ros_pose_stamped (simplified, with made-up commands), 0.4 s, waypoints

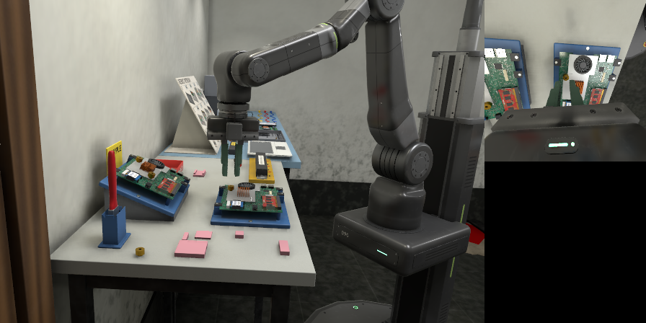R 554 -90 83, 0 0 -100, -91 42 0, 16. Camera 988 629 309, -53 -82 -24, -85 53 4
pose: {position: {x: 0.5536, y: -0.0896, z: 0.0826}, orientation: {x: -0.539, y: 0.843, z: -0.001, w: 0.000}}
gripper: {position: 0.0164}

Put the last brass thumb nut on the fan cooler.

pose: {position: {x: 0.6061, y: -0.0609, z: 0.1071}, orientation: {x: -0.769, y: 0.639, z: 0.000, w: 0.001}}
gripper: {position: 0.0293}
